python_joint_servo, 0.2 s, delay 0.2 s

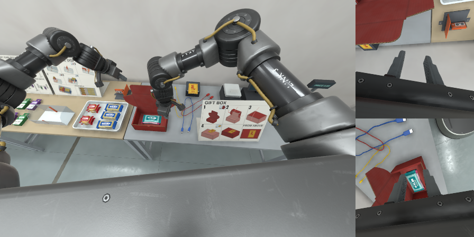R joints 97 -6 -115 92 -67 0 118, 482 15 254, 10 -3 -99, -94 33 -11, 35. L joints 82 39 -77 82 -67 -15 96, 693 262 344, 46 -21 -86, 51 86 5, 40. Torso joints 937. Base. Camera 118 -7 797, 52 -5 -86, -9 -100 0
right.servo_j([1.694, -0.110, -2.000, 1.611, -1.164, 0.005, 2.057])
right.gripper.move(0.035)
left.servo_j([1.436, 0.672, -1.348, 1.430, -1.172, -0.266, 1.675])
left.gripper.move(0.040)
torso.move(0.937)
base.move(0.000, 0.000, 0.000)

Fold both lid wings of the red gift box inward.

right.servo_j([1.713, -0.102, -2.096, 1.282, -1.096, 0.170, 1.675])
left.servo_j([1.513, 0.572, -1.499, 1.174, -1.239, -0.089, 1.139])
left.gripper.move(0.035)
torso.move(0.938)
